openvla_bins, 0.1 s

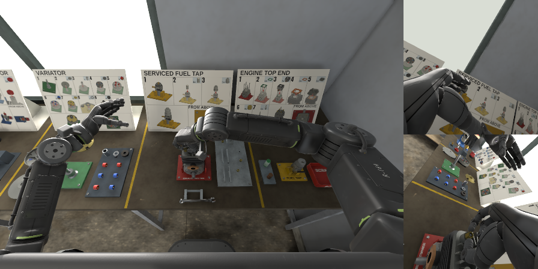R -56 56 576, 0 60 80, -91 -34 25, 6, tips 13 26 90, 17 53 92, 5 36 60, -8 33 54, -18 33 48. L -255 -72 528, 90 -17 41, 35 84 -42, 81, tips 13 10 103, 18 -89 104, 3 -89 105, -11 -90 102, -24 -88 86. Base. Head 0 53. Camera 676, 0 -60 -80

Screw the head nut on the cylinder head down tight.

128 128 128 128 128 128 5 126 129 128 128 127 128 128 128 128 128 128 128 128 128 128 128 128 128 128 128 128 255 128 128 128 128 128 128 128 128 128 128 128 128 128 128 128 128 128 128 128 128
